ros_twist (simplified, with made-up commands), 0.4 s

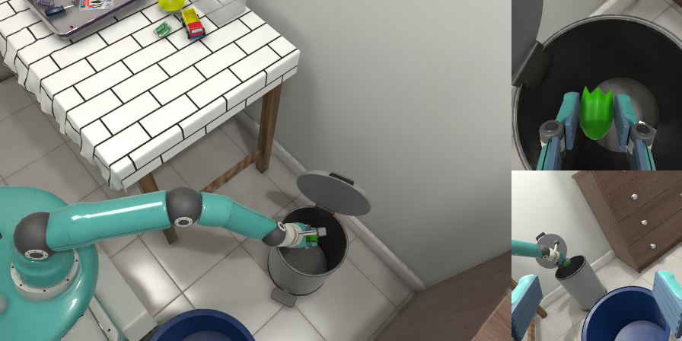R 504 -78 731, 36 93 -7, 83 -36 -42, 96. L 441 788 399, 24 60 -76, 75 -62 -24, 32. Camera 578 347 1600, -32 34 -88, 66 75 5

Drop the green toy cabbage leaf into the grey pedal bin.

right_twist: {linear: {x: 0.000, y: 0.000, z: 0.000}, angular: {x: 0.00, y: 0.00, z: 0.00}}
right_gripper: {position: 0.096}
left_twist: {linear: {x: 0.003, y: 0.007, z: -0.074}, angular: {x: 0.02, y: 0.06, z: 0.10}}
left_gripper: {position: 0.030}
